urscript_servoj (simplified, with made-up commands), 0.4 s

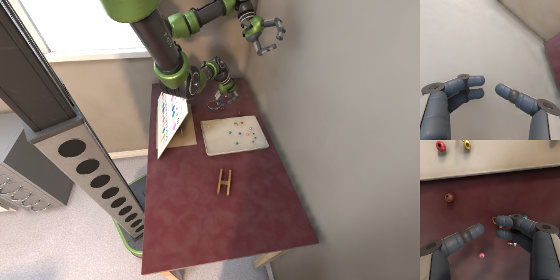R joints -31 21 55 -41 -59 -104, 565 -10 39, 0 -1 -100, -88 48 -1, 17, tips 0 -18 129, 12 17 130, -12 16 131. L joints -20 34 76 48 -100 -37, 614 -195 422, 10 -99 -12, -43 7 -90, 16, tips 0 17 129, 12 -16 130, -12 -16 130. Torso joints 764. Base. Camera -34 -595 732, 41 49 -77, 78 -62 2
right: servoj([-0.5337, 0.3582, 0.9519, -0.7138, -1.0332, -1.8217])
right: rq_move(220)
right: set_thumb([0.000, -0.018, 0.129])
right: set_index([0.012, 0.017, 0.130])
right: set_middle([-0.012, 0.016, 0.131])
left: servoj([-0.3562, 0.5864, 1.3292, 0.8455, -1.7394, -0.6543])
left: rq_move(223)
left: set_thumb([0.000, 0.017, 0.129])
left: set_index([0.012, -0.016, 0.130])
left: set_middle([-0.012, -0.016, 0.130])
set_torso([0.764])
set_base([0.000, 0.000, 0.0000])

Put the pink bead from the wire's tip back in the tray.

right: servoj([-0.5878, 0.4061, 0.8321, -0.6408, -0.7758, -2.0698])
right: set_thumb([0.000, -0.017, 0.129])
right: set_index([0.012, 0.016, 0.130])
set_base([0.000, 0.000, 0.0001])
